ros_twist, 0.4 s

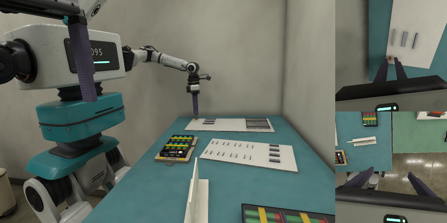R 372 -309 297, 0 0 -100, 0 -100 0, 128. L 260 571 51, 0 -1 -100, 41 -91 1, 24. Base. Camera 633 -452 329, -47 85 -23, 88 46 -10

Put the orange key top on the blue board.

right_twist: {linear: {x: 0.000, y: 0.000, z: 0.000}, angular: {x: 0.00, y: 0.00, z: 0.00}}
right_gripper: {position: 0.128}
left_twist: {linear: {x: -0.001, y: 0.007, z: -0.011}, angular: {x: 0.01, y: 0.02, z: 0.02}}
left_gripper: {position: 0.024}
cmd_vel: {linear: {x: 0.000, y: 0.000}, angular: {z: 0.000}}
